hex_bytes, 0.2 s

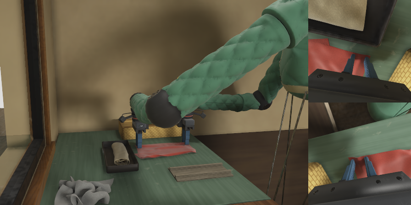R 160 453 1404, 0 100 0, 23 0 -97, 29. L -70 453 1347, 0 100 0, -23 0 97, 28. Base. Camera 467, 0 18 98, 100 -1 0

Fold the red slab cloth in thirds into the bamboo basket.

8008008008077FF7FEC49800800800800800800BF0800800800
